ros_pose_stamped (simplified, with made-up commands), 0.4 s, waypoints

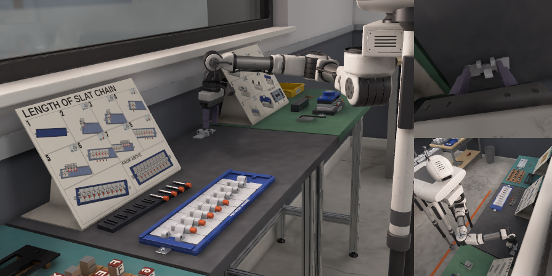R 806 -102 44, 10 0 -99, -2 100 0, 56. Base. Camera -32 1382 477, 48 -83 -28, -87 -49 -5
pose: {position: {x: 0.8060, y: -0.1017, z: 0.0443}, orientation: {x: -0.010, y: 0.999, z: 0.001, w: 0.051}}
gripper: {position: 0.0565}
base: {forward: 0.0000, left: 0.0000, turn_left: 0.000}

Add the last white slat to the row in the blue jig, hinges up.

pose: {position: {x: 0.8116, y: -0.0955, z: 0.0187}, orientation: {x: -0.019, y: 0.999, z: 0.002, w: 0.051}}
base: {forward: 0.0002, left: 0.0000, turn_left: 0.000}
